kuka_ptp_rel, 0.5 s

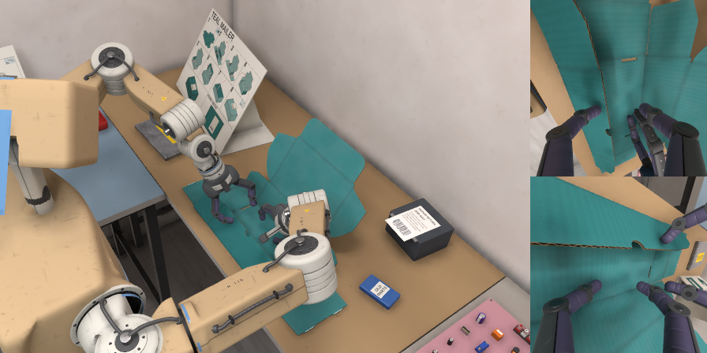R joints 98 13 -115 69 -33 26 71, 505 -17 36, 6 59 -81, -2 81 59, 50, tips 0 -33 146, 0 34 147. L joints 109 12 -110 99 -55 -5 -11, 464 55 67, 33 -26 -91, 93 -9 36, 55, tips 0 38 146, 0 -33 146. Torso joints 419. Base. Camera -59 -659 1019, 47 56 -68, 78 -62 3

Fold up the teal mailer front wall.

R: PTP_REL {A1 -0.01, A2 -0.04, A3 -0.01, A4 -0.11, A5 0.00, A6 0.08, A7 -0.02}
R: GRIP(73.0)
R: SET_thumb({thumb_x 0.0, thumb_y -1.0, thumb_z -1.7})
L: PTP_REL {A1 -0.10, A2 0.00, A3 -0.06, A4 -0.28, A5 0.09, A6 0.08, A7 -0.25}
L: GRIP(52.6)
L: SET_index({index_x 0.0, index_y -5.3, index_z 1.7})
